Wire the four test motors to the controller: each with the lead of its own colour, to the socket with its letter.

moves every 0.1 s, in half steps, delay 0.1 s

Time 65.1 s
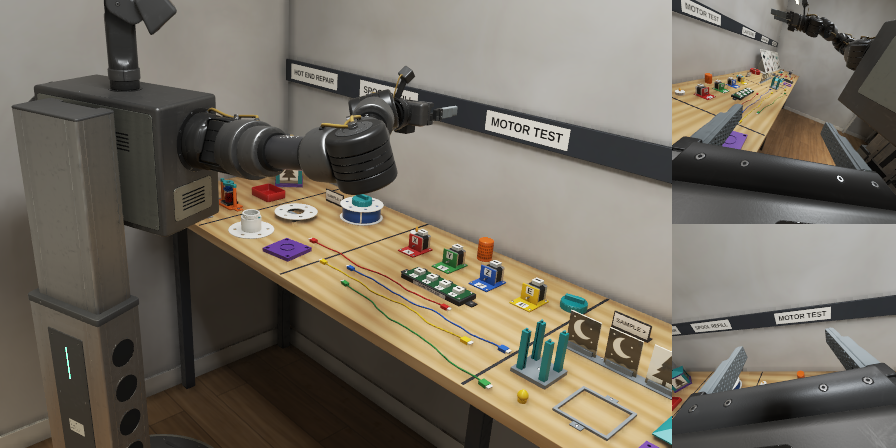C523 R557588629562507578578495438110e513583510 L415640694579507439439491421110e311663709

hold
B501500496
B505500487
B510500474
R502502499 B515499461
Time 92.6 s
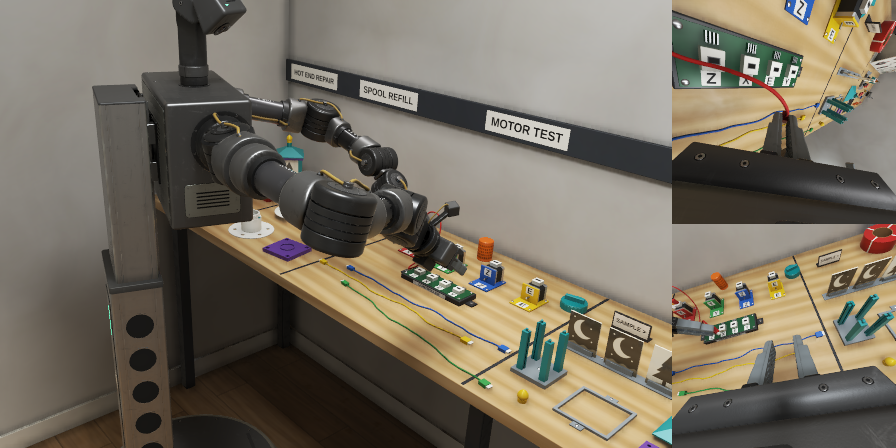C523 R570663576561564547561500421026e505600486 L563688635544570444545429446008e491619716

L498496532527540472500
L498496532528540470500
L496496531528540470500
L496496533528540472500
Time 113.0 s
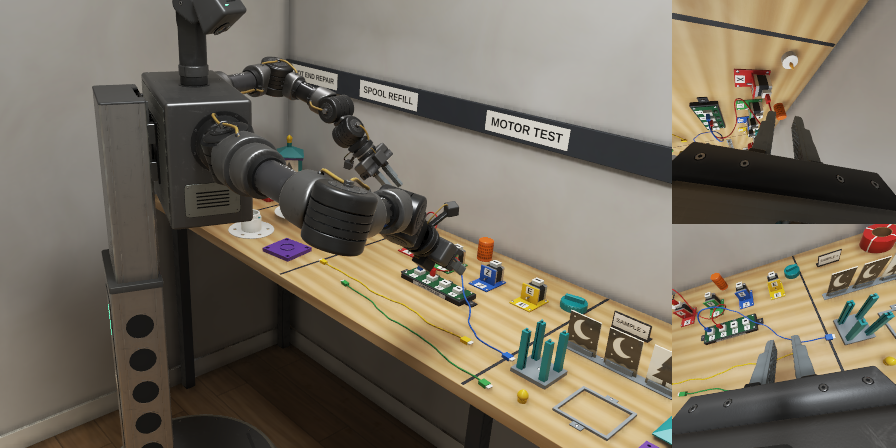C523 R570663576561564547561500421022e505600487 L551669718569571485556462573024e455599766

R500500500 L556504458457464504500
L558502458456464502500
L551504462463468502500
L539502470471474501500
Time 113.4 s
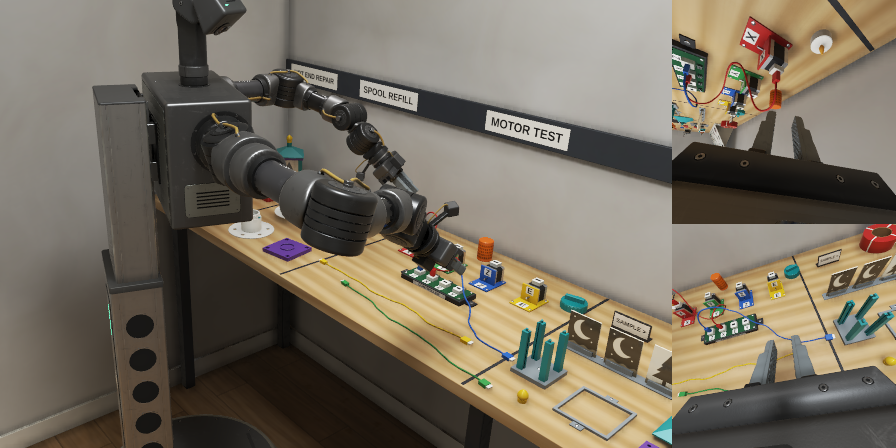C523 R570663576561564546561500421022e505600487 L563670709571567481535489593024e464606759

L525500481479482501500
L512500492
hold
hold
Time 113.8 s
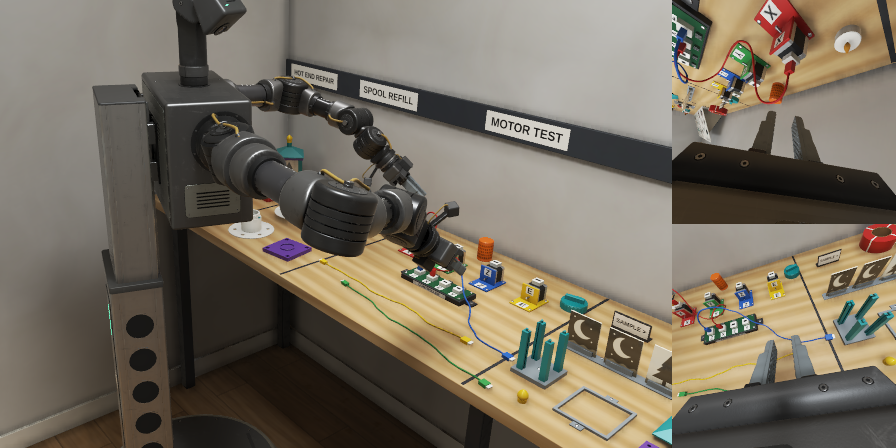C523 R570663576561564547561500421022e505600487 L567670706573566481525500597024e467610756

hold
hold
B500500494
B500500483
B500500469
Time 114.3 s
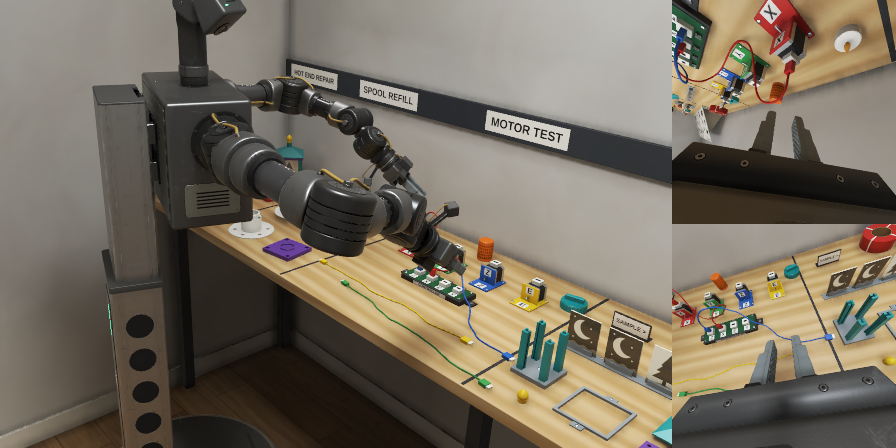C523 R570663575561564546560500420022e504600486 L568670705573566480526500597024e468610756

R499500496 L501498496 B500500458
R498500494 L502498493 B500500448
B500500440
L499500498 B500500433
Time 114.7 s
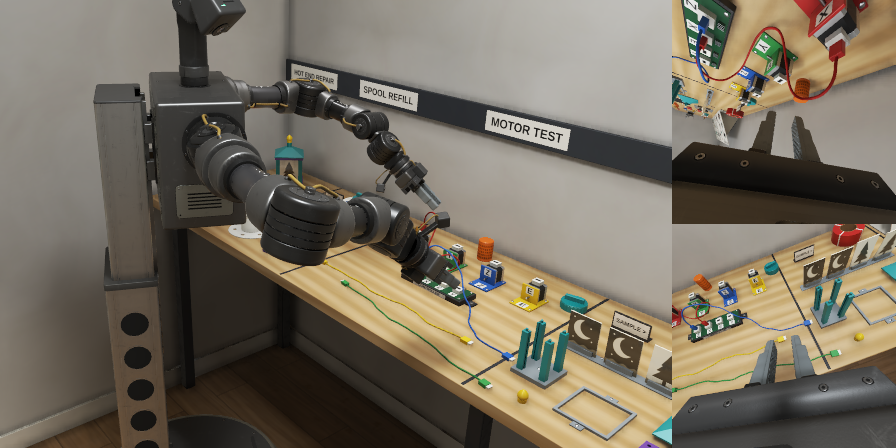C523 R563663556566564539550500414022e488600476 L577670686570566472537500593024e484610748

R499500498 B500500429
L499500498 B500500425
B500500424
B500500423
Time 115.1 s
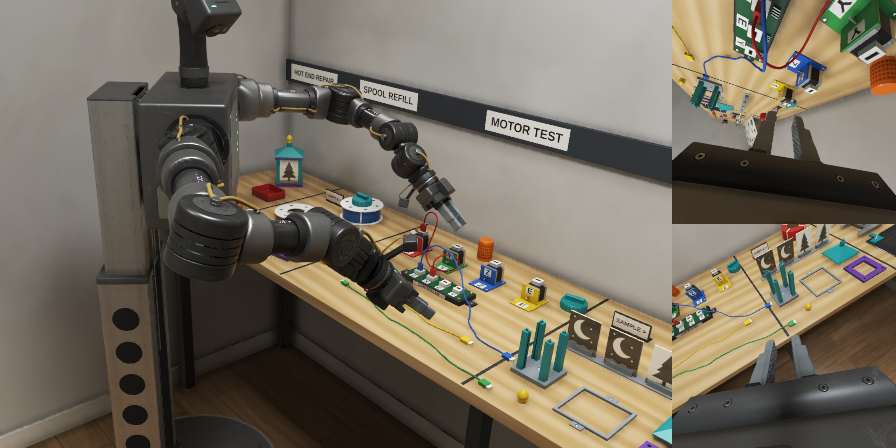C523 R546663525573564524531500405022e455600463 L587670649562566458556500583024e510611729

R498498501 B500500427
B500500431
B500500440
B500500446
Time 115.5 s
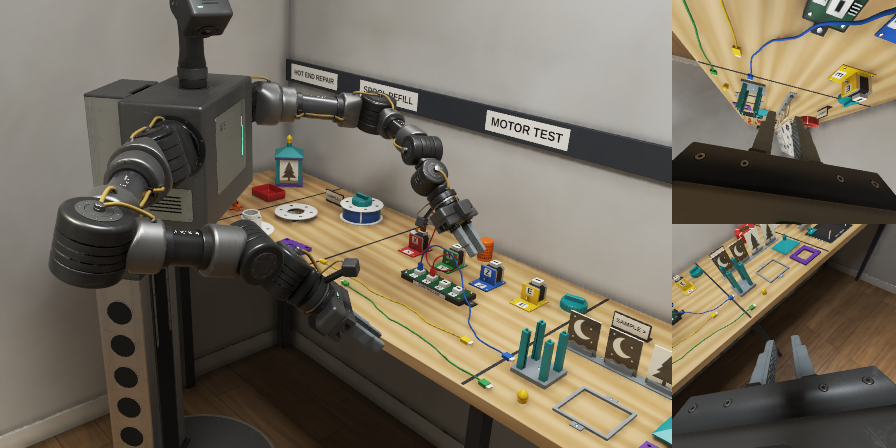C523 R522663497576564507509500400022e418600458 L589670609551566445573500568024e532611704

L501500504 B500500456
R503500501 B500500468
R503500503 L501500504 B500500479
L499500504 B500500490
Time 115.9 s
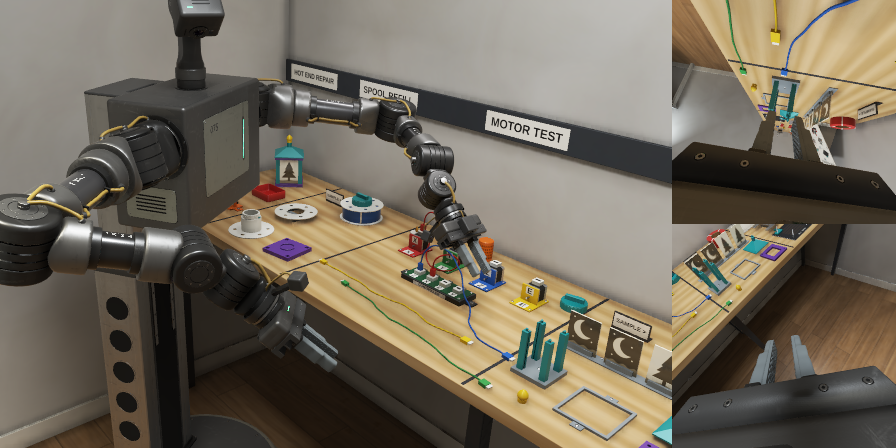C523 R504663483577564496495500400022e396600458 L586670584543566438582500557024e542611687

R503500503 L500500506
L501500504
hold
hold
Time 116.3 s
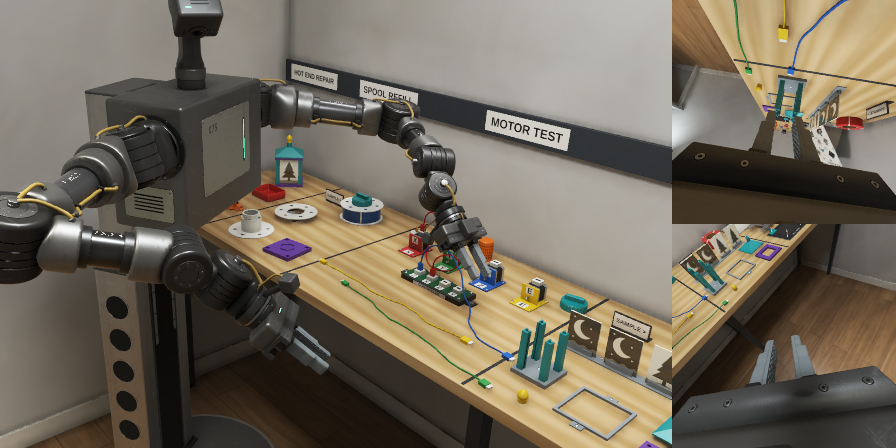C523 R502663482577564495493500400022e394600458 L586670582542566437583500556024e544611685

hold
L509516489
L520536477
L530556463
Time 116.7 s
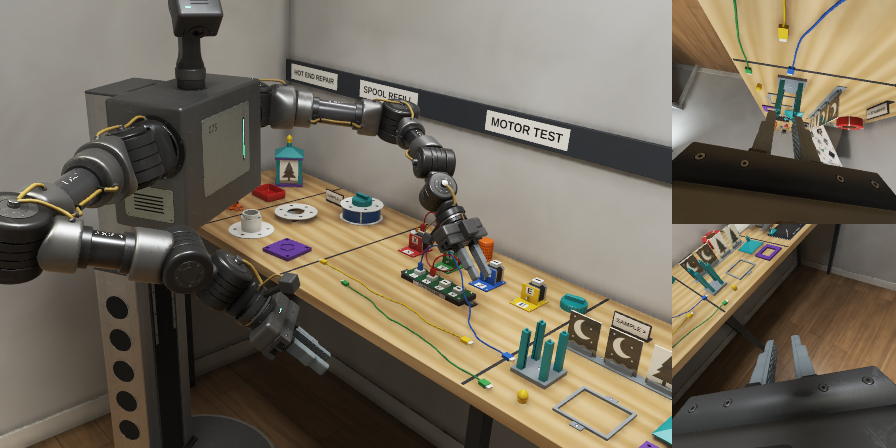C523 R502663482577564495493500400022e394600458 L586671581542566437583500556024e544611685

L535566454500498500500
L538572449
L536570450e487542422
L532562458e485536425
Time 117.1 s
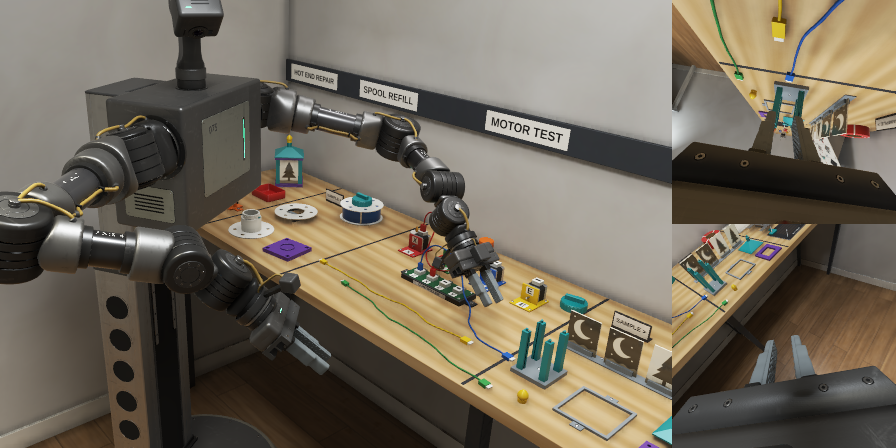C523 R502663482576564495493500400022e394600458 L593684573542566438582500557024e543620672

L527548466499498498500
L518534477
L512522485
L508512493
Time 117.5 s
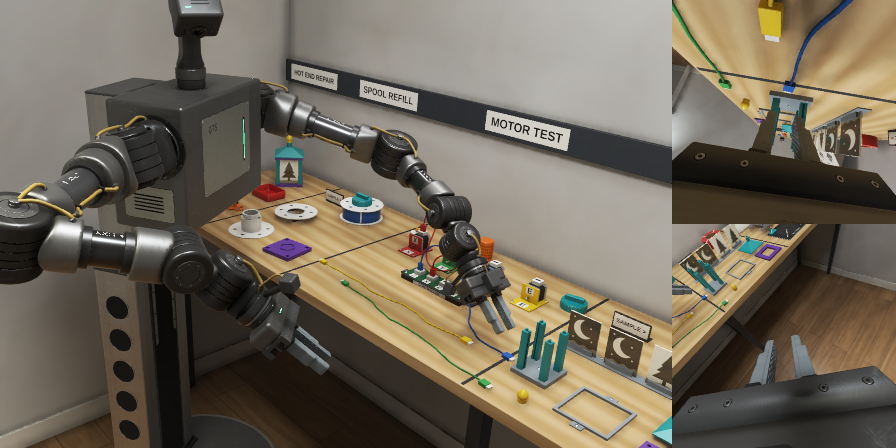C523 R502663482576564495493500400022e394600458 L599695565543566438582500557024e540626659

L504508494
hold
hold
hold
